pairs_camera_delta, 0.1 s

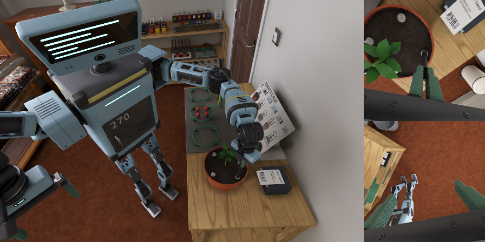R -304 211 432, 9 69 72, -70 56 -45, 110. L 259 185 814, 8 69 72, 59 55 -60, 6. Base. Camera 973, -9 -69 -72

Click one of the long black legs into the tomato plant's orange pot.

R: position x=+0 y=+0 z=+0 | L: position x=+0 y=-1 z=-1 rotation rx=+0.1 ry=+0.0 rz=+0.0 grip=+15 | base forward=+0 left=+0 turn_left=+0.0
